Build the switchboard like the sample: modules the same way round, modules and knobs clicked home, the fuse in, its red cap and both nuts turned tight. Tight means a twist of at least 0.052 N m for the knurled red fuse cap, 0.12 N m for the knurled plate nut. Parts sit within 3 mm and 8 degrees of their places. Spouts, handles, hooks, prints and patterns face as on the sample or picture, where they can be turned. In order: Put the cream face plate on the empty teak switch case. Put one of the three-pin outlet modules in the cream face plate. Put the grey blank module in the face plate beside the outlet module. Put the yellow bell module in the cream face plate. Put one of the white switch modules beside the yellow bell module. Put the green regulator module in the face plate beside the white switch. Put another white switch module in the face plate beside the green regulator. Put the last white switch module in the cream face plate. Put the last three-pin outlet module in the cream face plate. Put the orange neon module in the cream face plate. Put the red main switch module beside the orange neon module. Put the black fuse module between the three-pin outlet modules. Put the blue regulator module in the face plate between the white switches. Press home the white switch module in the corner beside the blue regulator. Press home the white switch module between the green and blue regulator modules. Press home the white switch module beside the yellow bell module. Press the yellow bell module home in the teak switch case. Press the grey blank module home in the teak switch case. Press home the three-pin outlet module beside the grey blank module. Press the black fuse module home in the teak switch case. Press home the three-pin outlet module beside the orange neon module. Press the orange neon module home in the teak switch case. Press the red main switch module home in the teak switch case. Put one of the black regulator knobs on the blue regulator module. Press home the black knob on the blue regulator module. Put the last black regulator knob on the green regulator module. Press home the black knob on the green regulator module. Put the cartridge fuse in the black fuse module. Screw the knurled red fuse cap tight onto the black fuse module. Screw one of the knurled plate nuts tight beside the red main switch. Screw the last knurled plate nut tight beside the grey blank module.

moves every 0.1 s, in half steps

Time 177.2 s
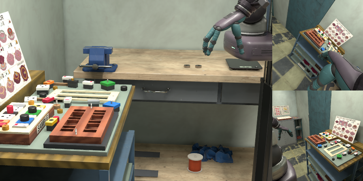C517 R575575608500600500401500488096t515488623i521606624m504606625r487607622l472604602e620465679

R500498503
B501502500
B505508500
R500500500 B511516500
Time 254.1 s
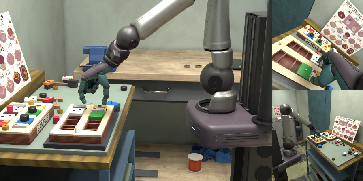C517 R466613593500600498401501510033t515514624i515580625m507544574r490540565l478540558e565512610

R461496624m500500501
R460500628503502500500l500500501
R460498628e464508543
R460500628503502500500
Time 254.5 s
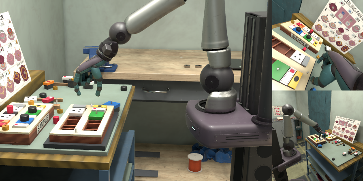C517 R458613614501600498401501511033t515514624i515580625m507544574r490541566l478540559e560512614

R461498629
R461498629501502501500
R463498628
R461500627501502501500
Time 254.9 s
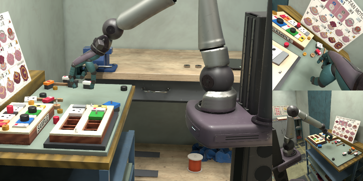C517 R451613636501600499401501512033t515514624i515580625m507544574r490541566l478540559e553515625

R461500627
R460500628500504500500
R461498627
R461498627
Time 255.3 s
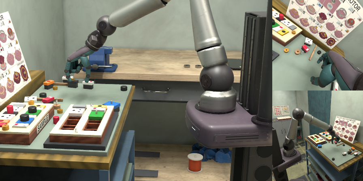C517 R444613658501600499401501514033t515514624i515580625m507544574r490541566l478540559e547520637

R461498627501502501500
R461500627
R461500627501502501500
R462498625501504501500e465558571
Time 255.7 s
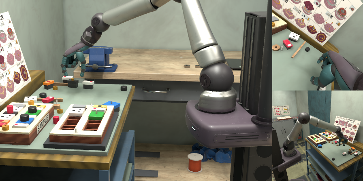C517 R437613680501600499401501515033t515514624i515580625m507544574r490541566l478540559e541528650

R462498625
R462498625
R461500624501502501500
R465508614
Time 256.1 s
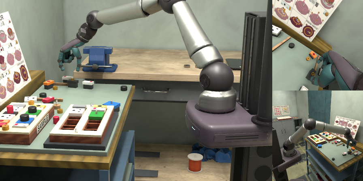C517 R430613701500600499401501516033t515514624i515580625m507544574r490541566l478540559e534540661

R470518599501502501500
R478532575
R485540549501502501500
R494538524
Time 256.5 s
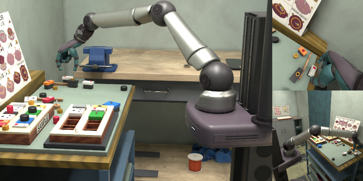C517 R425618716500600499401500517033t515514624i515580625m507544574r490541566l478540559e527552668

R498528509
R501514501
hold
hold
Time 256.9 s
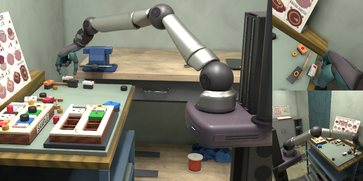C517 R425622717500600500402500517033t515514624i515580625m507544574r490541566l478540559e526554669

hold
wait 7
R503498494
hold
hold
